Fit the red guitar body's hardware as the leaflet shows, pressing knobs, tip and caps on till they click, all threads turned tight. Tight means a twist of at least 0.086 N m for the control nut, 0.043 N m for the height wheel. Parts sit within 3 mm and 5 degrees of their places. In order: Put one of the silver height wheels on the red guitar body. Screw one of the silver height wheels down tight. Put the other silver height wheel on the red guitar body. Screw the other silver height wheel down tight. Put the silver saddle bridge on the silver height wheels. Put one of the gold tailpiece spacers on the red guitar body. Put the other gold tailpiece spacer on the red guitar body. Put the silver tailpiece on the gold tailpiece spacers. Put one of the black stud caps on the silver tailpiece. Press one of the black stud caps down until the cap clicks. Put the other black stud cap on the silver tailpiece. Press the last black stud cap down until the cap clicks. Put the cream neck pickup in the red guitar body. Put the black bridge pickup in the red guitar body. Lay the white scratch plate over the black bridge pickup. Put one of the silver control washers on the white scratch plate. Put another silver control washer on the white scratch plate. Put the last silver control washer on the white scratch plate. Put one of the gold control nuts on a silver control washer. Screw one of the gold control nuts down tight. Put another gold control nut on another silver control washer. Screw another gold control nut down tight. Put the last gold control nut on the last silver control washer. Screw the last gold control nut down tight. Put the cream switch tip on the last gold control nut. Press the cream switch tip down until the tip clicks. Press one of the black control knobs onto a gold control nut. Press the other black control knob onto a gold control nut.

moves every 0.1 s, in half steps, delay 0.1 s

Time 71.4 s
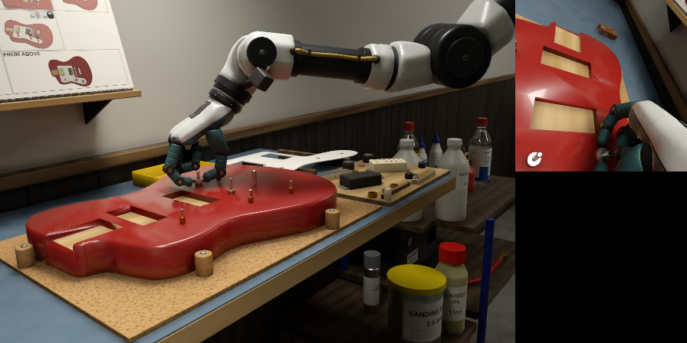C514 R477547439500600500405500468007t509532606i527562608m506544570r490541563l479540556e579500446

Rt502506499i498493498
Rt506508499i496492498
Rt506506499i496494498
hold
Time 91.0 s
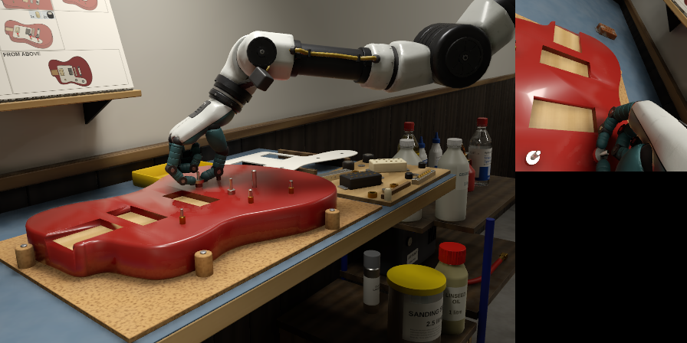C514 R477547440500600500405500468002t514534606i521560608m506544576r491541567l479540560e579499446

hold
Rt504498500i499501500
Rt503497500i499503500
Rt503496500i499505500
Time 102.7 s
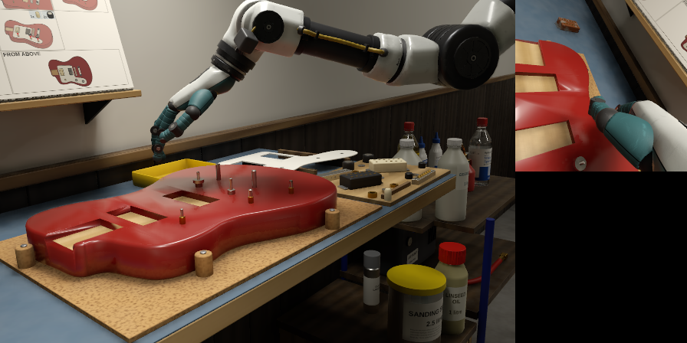C514 R477534440500600500400500497000t549577588i517580629m505565614r487574616l465581604e580500442

Rt479475495i501483497m501491475l512475463
Rt489488498i500496499m500499492
Rt494497496i500498499r500499493l501500494
R506496499t498499497r500500495l500500496
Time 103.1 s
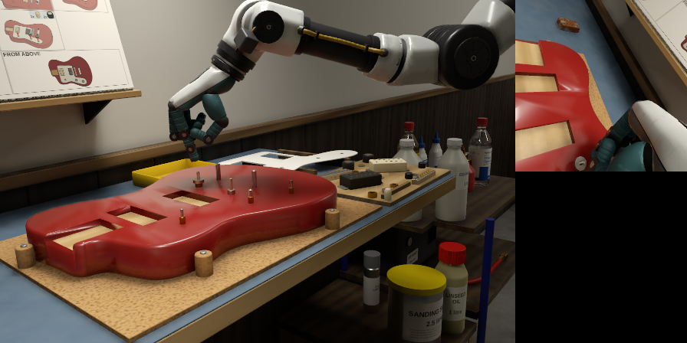C514 R477534440500600500400500497000t523545584i517549625m506544575r490540571l478539563e580500442

R512496499t498499497
R526498503i500499500
R543498507i500498500
R563500512i500499500
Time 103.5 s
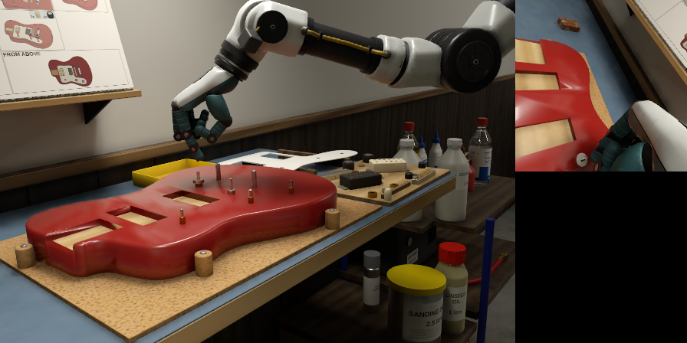C514 R480534440500600500400500497000t521544581i517548624m506544574r490540567l478539560e582502443

R581502516i500501500
R596502520
R606504521
R610504522500498498500i500502501
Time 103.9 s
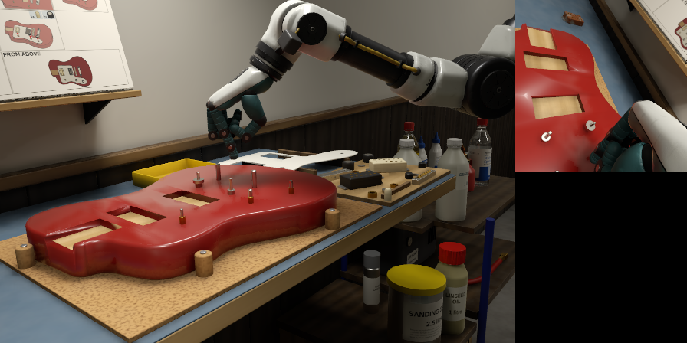C514 R498535444499600500400499497000t521544580i518546624m506544574r490540567l478539560e599517448

R610504522i500502501
R612504524
R612506524i499501500
R612508522
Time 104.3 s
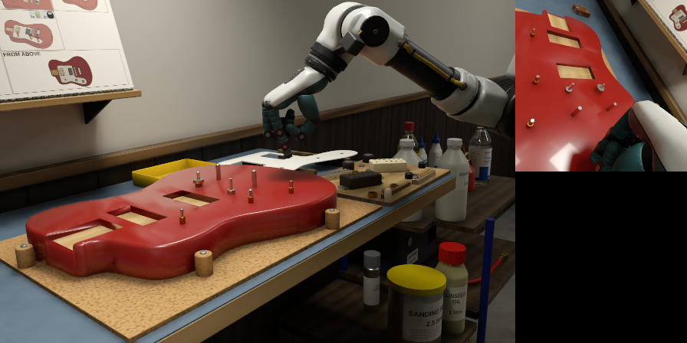C514 R520536449499600500400499496000t521544580i518547624m506544574r490540567l478539560e618525456

R610508522500498498500
R606510521
R597512518i500502501
R585514514
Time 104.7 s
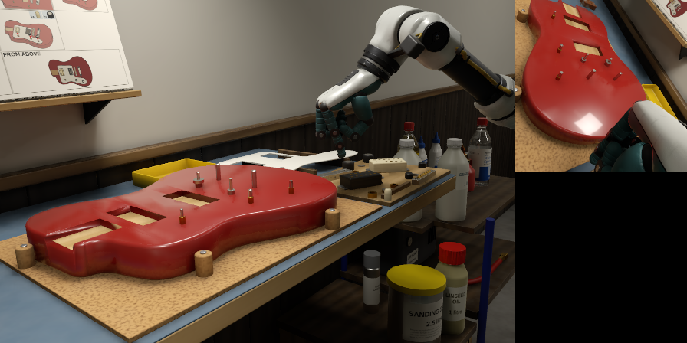C514 R542539453499600500400499495000t521544580i518546624m506544574r490540567l478539560e638528466

R571516513
R557518511
R543520507
R528520503500498500500
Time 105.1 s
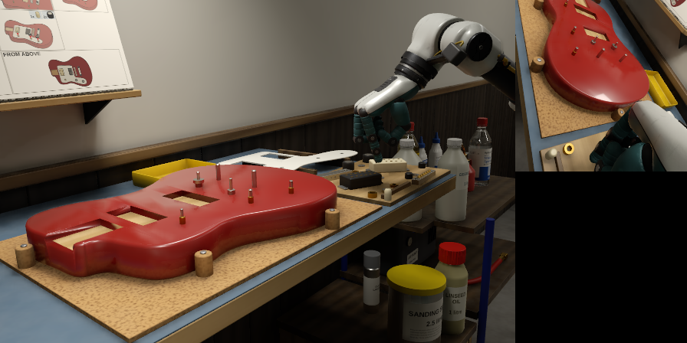C514 R555542456500600500400500495000t521544580i518547624m506544574r490540567l478539560e650527471

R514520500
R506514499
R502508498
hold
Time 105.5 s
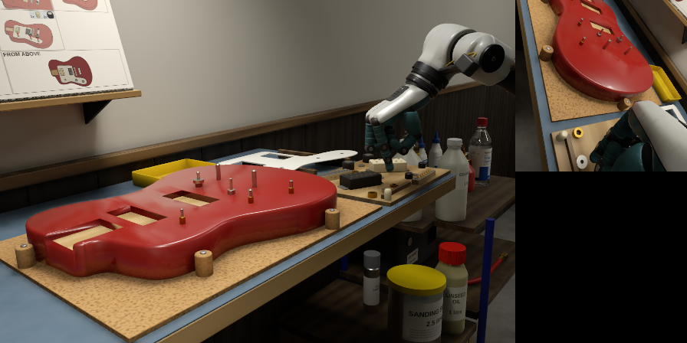C514 R560546457500600500400500494000t521544580i518547624m506544574r490540567l478539560e657525474

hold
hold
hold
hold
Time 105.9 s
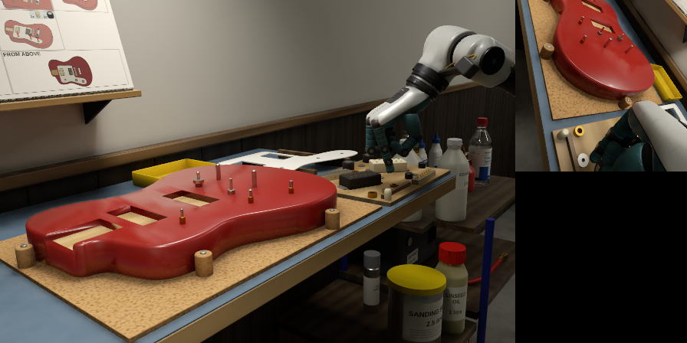C514 R560547457500600500400500494000t521544580i518547624m506544574r490540567l478539560e657525474

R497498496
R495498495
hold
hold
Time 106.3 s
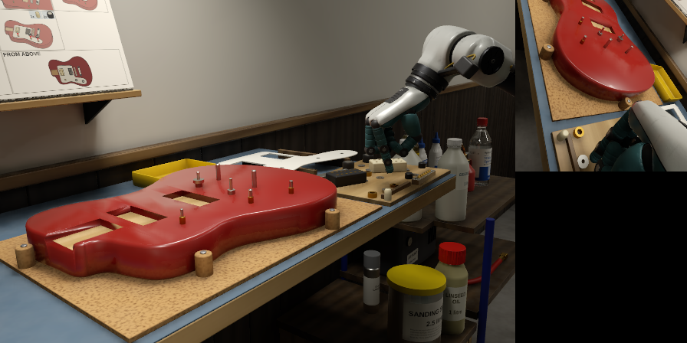C514 R559547457500600500400500494000t521544580i518547624m506544574r490540567l478539560e656526473

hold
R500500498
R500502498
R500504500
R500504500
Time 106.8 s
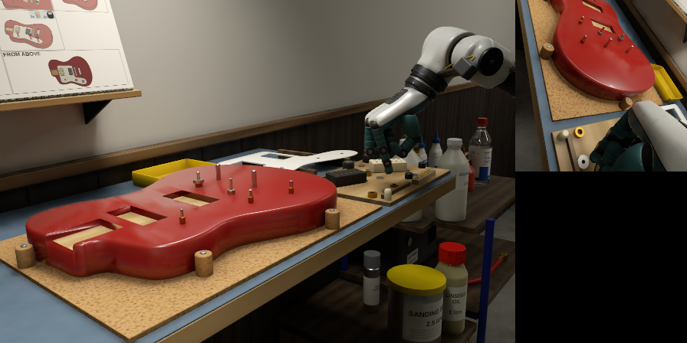C514 R559547457500600500400500494000t521544580i518547624m506544574r490540567l478539560e657525473

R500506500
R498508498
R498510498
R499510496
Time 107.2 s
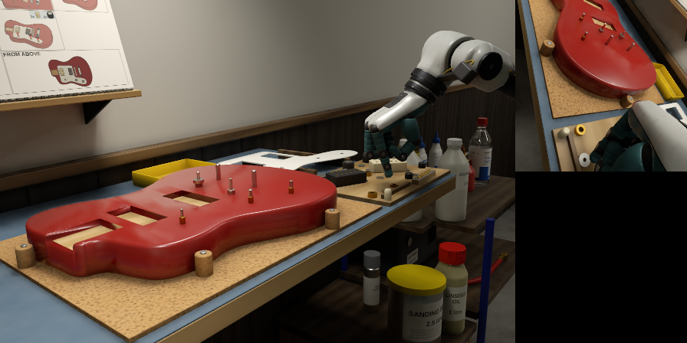C514 R559549457500600500400500494000t521544580i518547624m506544574r490540567l478539560e657525474

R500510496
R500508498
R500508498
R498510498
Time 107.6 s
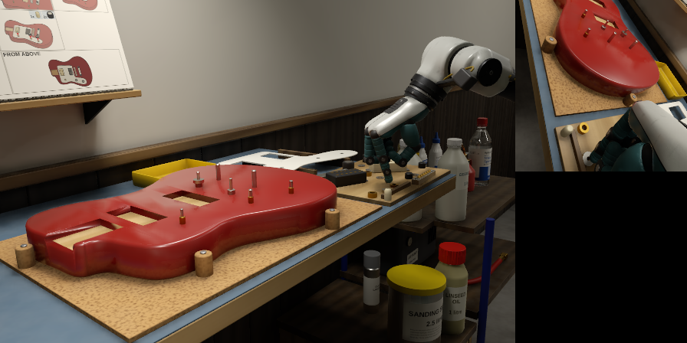C514 R559551457500600500400500494000t521544580i518547624m506544574r490540567l478539560e658525473

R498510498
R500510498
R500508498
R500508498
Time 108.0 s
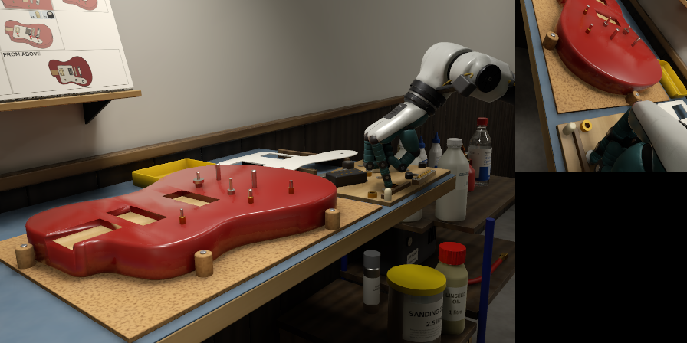C514 R559554457500600500400500494000t521544580i518547624m506544574r490540567l478539560e659525472

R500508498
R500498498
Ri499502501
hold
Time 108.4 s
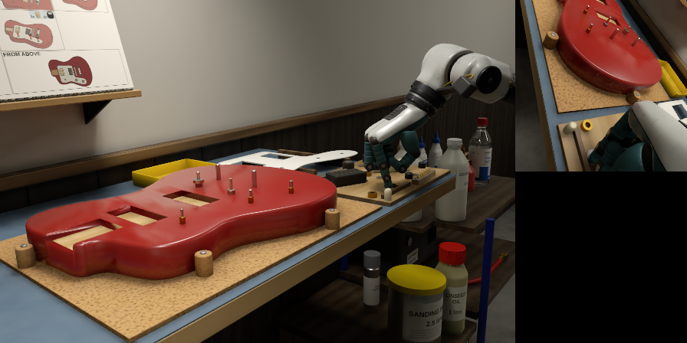C514 R559554457500600500400500494000t521544580i517547624m506544574r490540567l478539560e659525473

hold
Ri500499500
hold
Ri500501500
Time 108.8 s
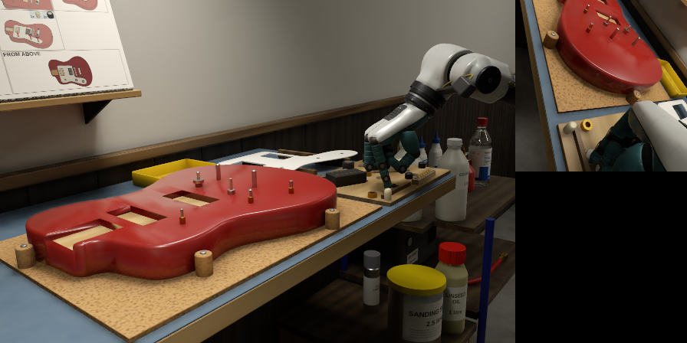C514 R559554457500600500400500494000t521544580i517547624m506544574r490540567l478539560e659525472

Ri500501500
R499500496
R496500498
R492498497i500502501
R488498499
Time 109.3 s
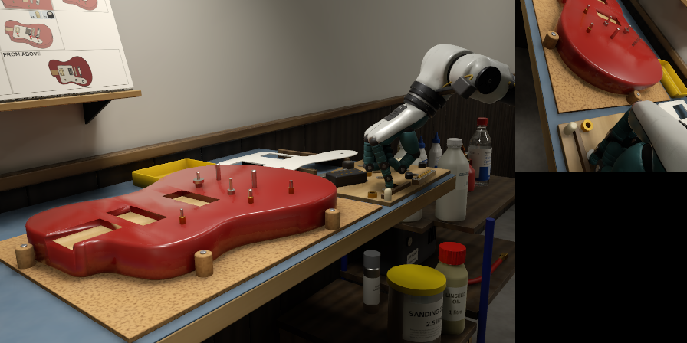C514 R559554457500600500400500494000t521544580i518545623m506544574r490540567l478539560e659525472

R482498498
R480498500i499503501
R480498500
R480498500
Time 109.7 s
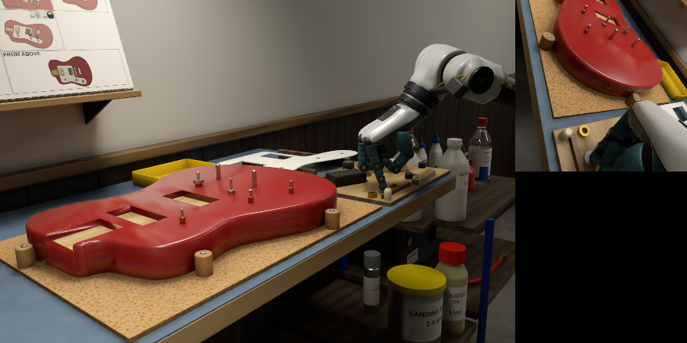C514 R555554457500600500400500494000t521544580i518547624m506544574r490540567l478539560e655526473

R484498498
R488500499i499503501
hold
R496498498
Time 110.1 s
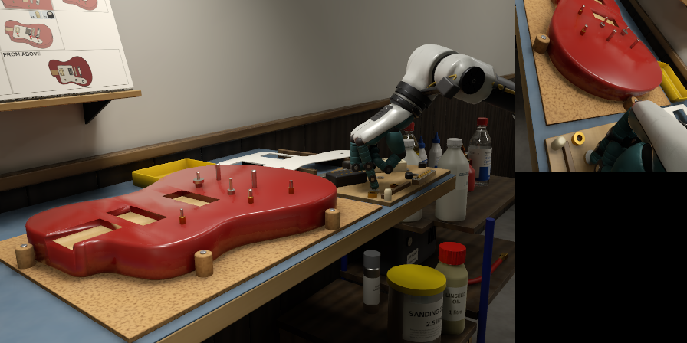C514 R553554458500600500400500494000t521544580i517546624m506544574r490540567l478539560e653526473

R498496498
R498490498
R498482498
R499470496i500499500
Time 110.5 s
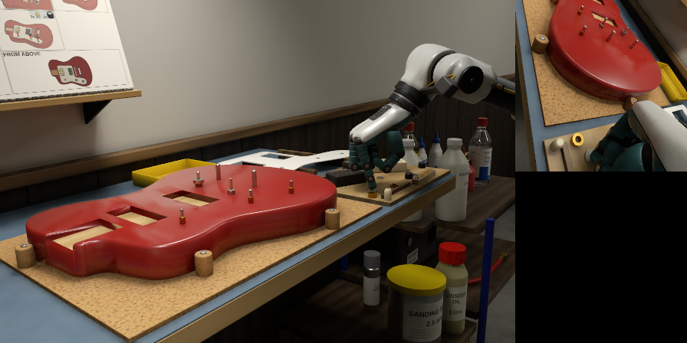C514 R552553458500600500400500494000t521544580i517550625m506544574r490540567l478539560e652526473

R500466496
R500472498
R500482498
hold
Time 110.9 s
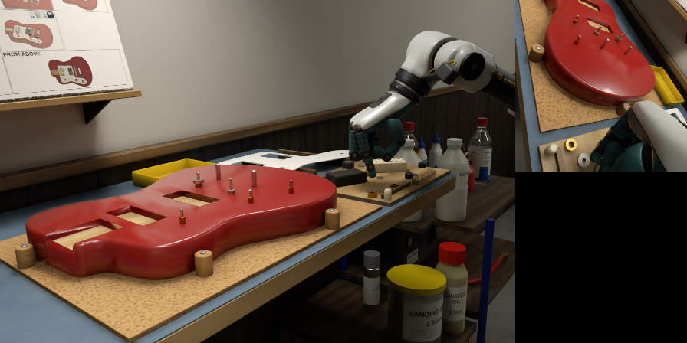C514 R552548458500600500400500494000t521544580i517548625m506544574r490540567l478539560e650526474

hold
hold
Rt501501501i500502500
Rt499499515i498515503
Rt497484537i497535504
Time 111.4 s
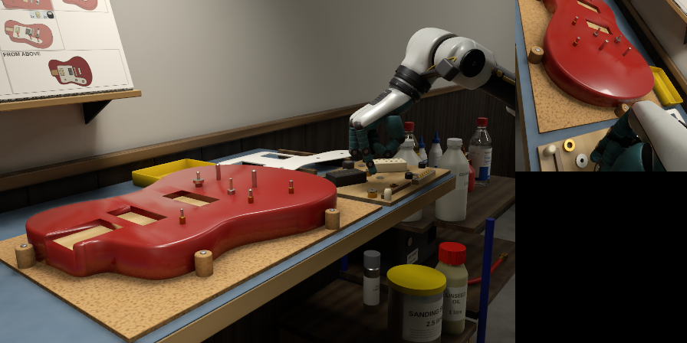C514 R552547458500600500400500494000t521545584i517552625m506544574r490540567l478539560e650526474

Rt495455541i498548500l501500500
Rt496450526i500541496
Rt498461506
Rt499482498
